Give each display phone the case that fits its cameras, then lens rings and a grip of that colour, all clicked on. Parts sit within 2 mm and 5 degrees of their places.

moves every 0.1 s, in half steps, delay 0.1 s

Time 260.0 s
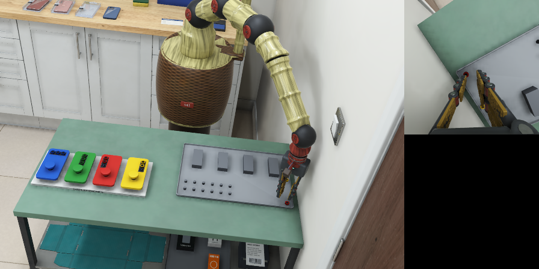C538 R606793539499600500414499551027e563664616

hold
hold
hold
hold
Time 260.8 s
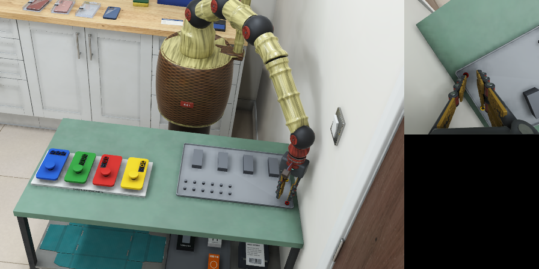C538 R606793539500600500414500551027e563663616

R498504501
R498510501
R498516501
R498514501
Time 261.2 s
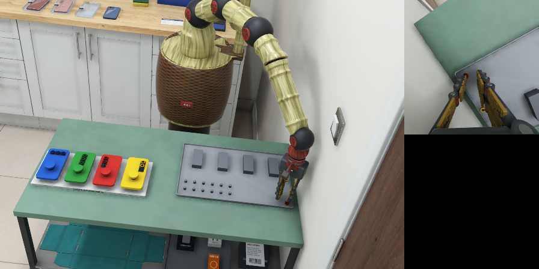C538 R606796539500600500414500551027e563666615

R499510503
R499504503
R499498503
hold
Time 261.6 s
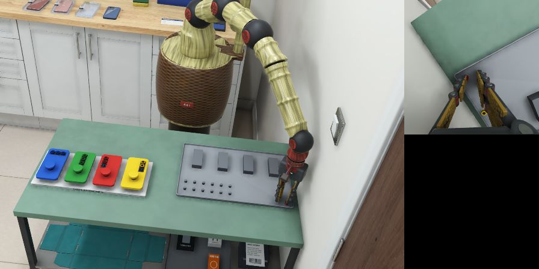C538 R606798539500600500414500551027e564667615

hold
R495498510
R492498515
R490498520
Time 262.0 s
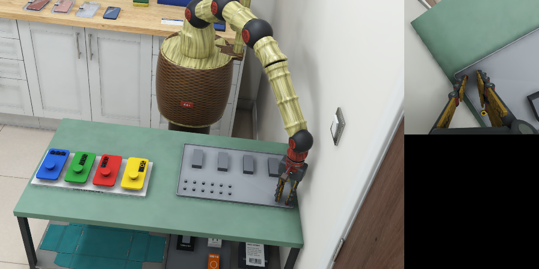C538 R605798540500600500414500551027e563666615

R490498520
R491498518
R490498516
R494498513
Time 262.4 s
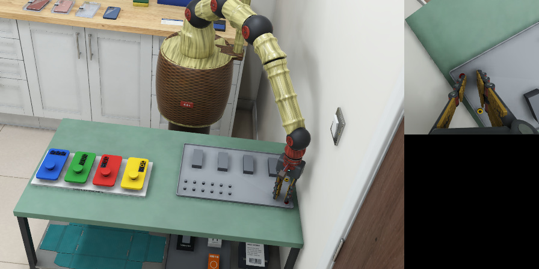C538 R604798543500600500414500551027e563664616

hold
hold
hold
R499490503
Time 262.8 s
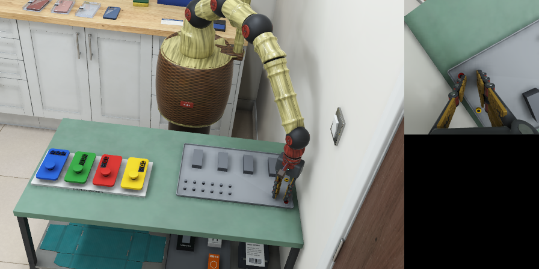C538 R604798543500600500414500551027e563663617

R498482501
R500470500500502500500
R500466500500508500497
R500474500500520500500
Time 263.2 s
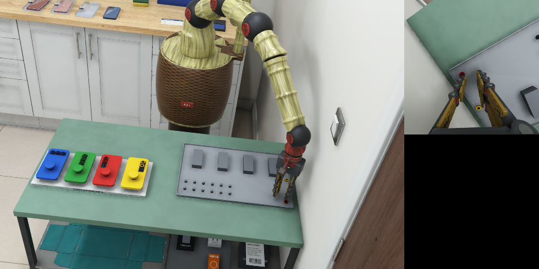C538 R604794543500600500415500553027e562660617

R500486500500530500500
R502496499500536500500
R502496499500538500500
R502496499500538500500
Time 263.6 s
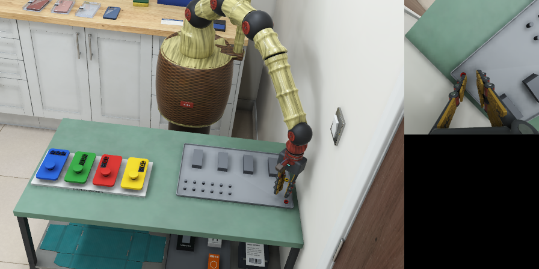C538 R604793543500600501430499572024e563660617

R499494498497538499500
R500496500497538499500
R500494500500538500500
R502496499500538500500
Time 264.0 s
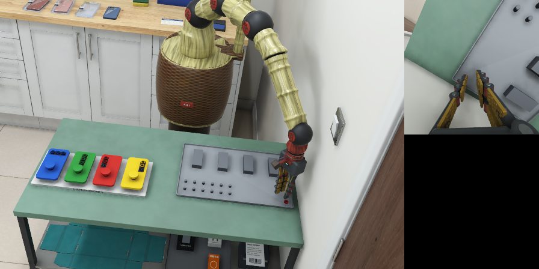C538 R605792542500600500449500586024e563660617

R501496497500538500500
R502496499500538500500
R502494499500538500500
R502496499500538500500
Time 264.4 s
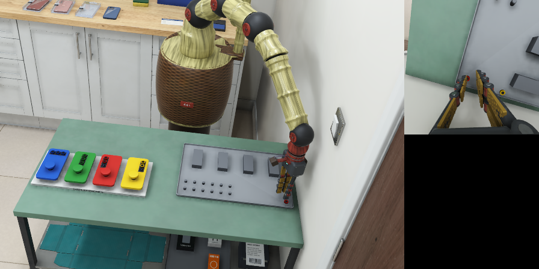C538 R605792541500600500475500597024e563661617

R499496498499538498500
R500496500499538498500
R500496500500538500500
R502496499500536500500
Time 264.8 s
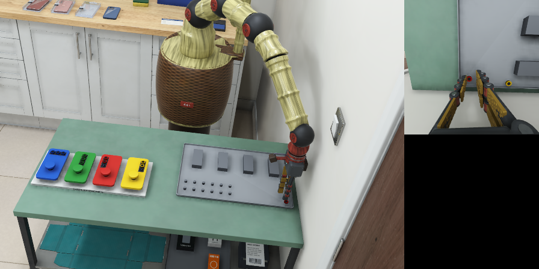C538 R606792541500600500503500600024e563662616

R502496499500536500500
R502496499500534500500
R500498500500528500500
hold
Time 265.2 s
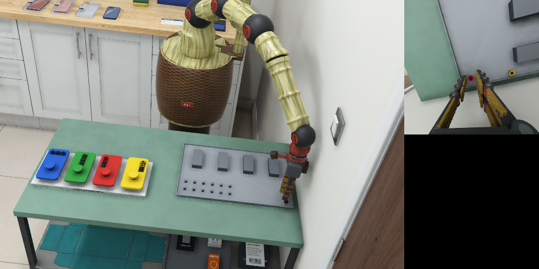C538 R607793540500600500528500596024e563663616

hold
hold
R501500502500492500497
R503504501500484500497
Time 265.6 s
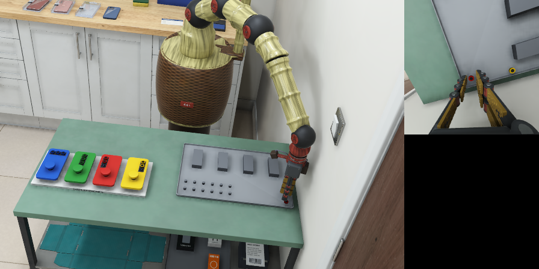C538 R607793540500600500530500596024e564663616

R504506499500476500497
R504506499497472499500
R504504499497474499500
R503506501500478500500
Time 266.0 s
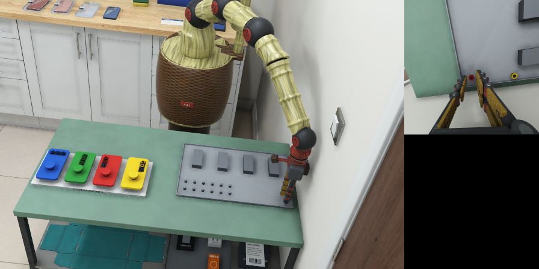C538 R608795539500600500514500599024e564665615

R501510502
R499518503500496500497
R499512503
hold
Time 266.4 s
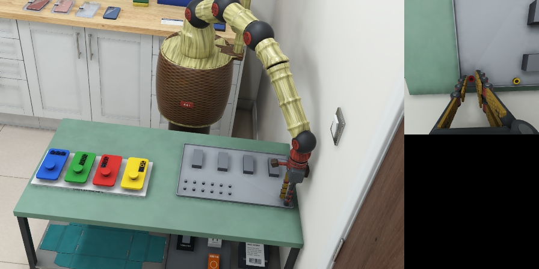C538 R608798539500600500506500600021e565668615

R499496503
hold
R497498503500500500479
hold
